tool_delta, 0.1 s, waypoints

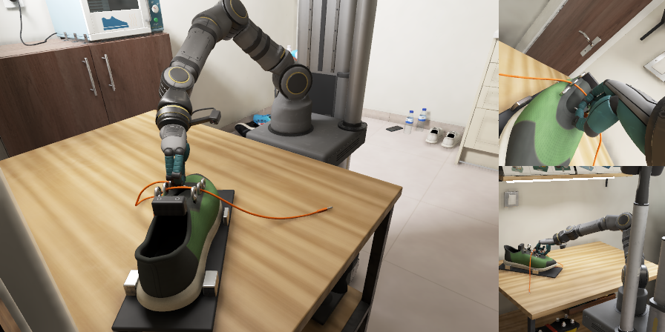R -134 302 473, 1 93 -37, 5 -37 -93, 0, tips 15 32 90, 16 44 92, 6 37 54. Base. Camera 1193, -2 48 87, 100 4 0

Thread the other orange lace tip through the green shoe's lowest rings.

R503501500500500500500t500501499i500498499m500500500 B500500501
